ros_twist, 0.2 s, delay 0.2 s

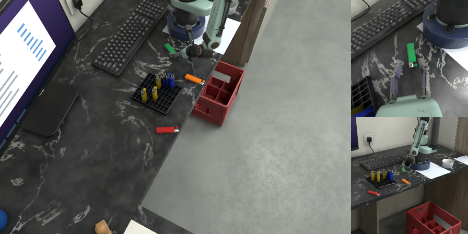R 182 46 47, -30 -68 -67, -91 41 0, 41. Camera 905 399 991, -42 -21 -88, -45 89 0

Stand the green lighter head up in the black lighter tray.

twist: {linear: {x: -0.002, y: -0.001, z: -0.003}, angular: {x: 0.00, y: 0.00, z: 0.00}}
gripper: {position: 0.041}
